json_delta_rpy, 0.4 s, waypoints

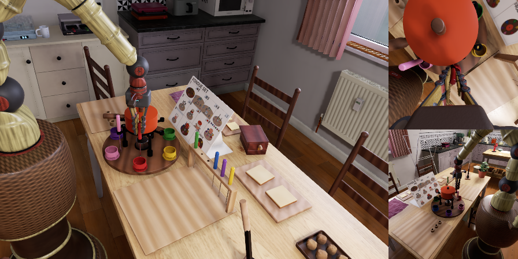R 424 -228 201, 0 0 -100, 57 -82 0, 12. Base. Camera -231 -1028 927, 65 50 -57, 65 -75 7

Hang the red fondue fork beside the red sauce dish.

{"arm": {"position": {"x": -0.9, "y": 1.0, "z": -0.8}, "rotation": {"roll": -0.1, "pitch": -0.1, "yaw": 0.0}, "grip": 0.19}}
